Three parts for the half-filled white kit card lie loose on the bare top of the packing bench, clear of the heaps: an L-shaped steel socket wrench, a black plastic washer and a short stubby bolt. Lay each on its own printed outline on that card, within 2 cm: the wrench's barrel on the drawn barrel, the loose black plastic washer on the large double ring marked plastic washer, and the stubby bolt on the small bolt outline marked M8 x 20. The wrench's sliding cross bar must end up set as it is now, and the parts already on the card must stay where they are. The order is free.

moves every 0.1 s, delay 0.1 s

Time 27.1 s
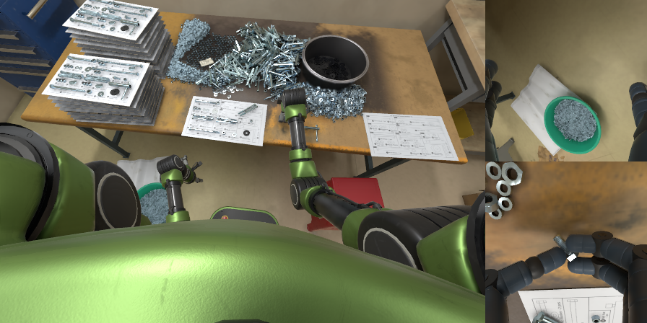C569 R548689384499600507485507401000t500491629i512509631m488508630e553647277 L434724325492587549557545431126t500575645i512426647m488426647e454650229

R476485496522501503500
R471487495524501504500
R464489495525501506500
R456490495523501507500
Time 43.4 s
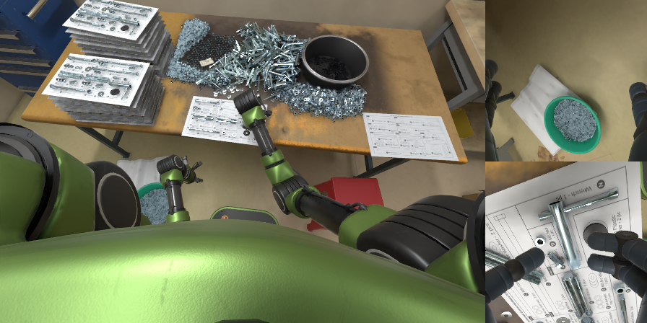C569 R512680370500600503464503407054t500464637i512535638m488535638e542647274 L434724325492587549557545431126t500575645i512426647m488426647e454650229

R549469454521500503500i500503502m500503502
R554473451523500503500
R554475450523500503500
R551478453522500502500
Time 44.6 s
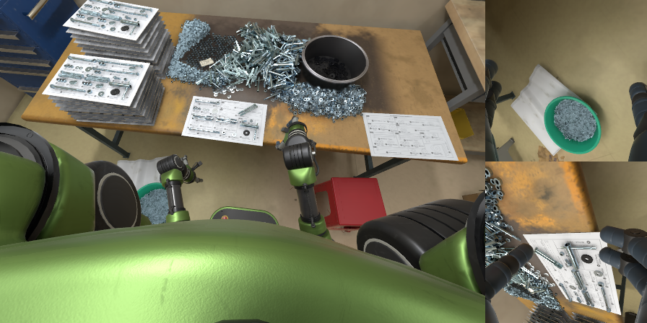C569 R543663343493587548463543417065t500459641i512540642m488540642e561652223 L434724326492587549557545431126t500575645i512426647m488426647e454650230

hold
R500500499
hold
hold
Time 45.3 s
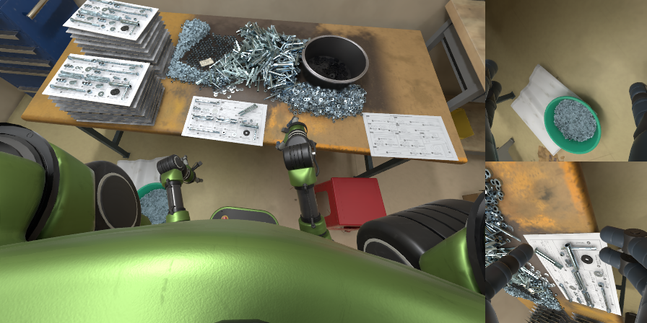C569 R543663343493587548463543417065t500459641i512540642m488540642e561652223 L434724326492587549557545431126t500575645i512426647m488426647e454650230

done
